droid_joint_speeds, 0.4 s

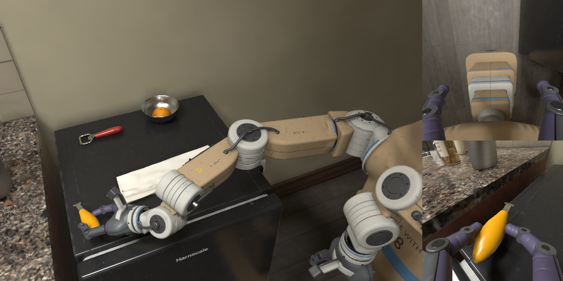R joints 99 18 -100 46 -57 -52 -110, 708 -413 49, 67 -62 -42, -72 -67 -18, 32, tips 0 -23 145, 0 25 146. L joints 135 -12 -91 93 -77 38 -71, 283 -20 71, 0 0 -100, 0 -100 0, 126, tips 0 75 146, 0 -74 147. Torso joints 342. Camera 653 196 775, -30 -69 -66, -92 40 0

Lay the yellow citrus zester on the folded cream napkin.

[0.20, 1.22, -0.03, 1.87, 0.07, -0.10, -0.12, 0.87, 0.000, 0.000, 0.000, 0.000, 0.000, 0.000, 0.00, 0.00, 0.00, 0.00, 0.00, 0.00, 0.00, 0.00, 0.000, 0.000, 0.000, 0.000, 0.000, 0.000, 0.001]
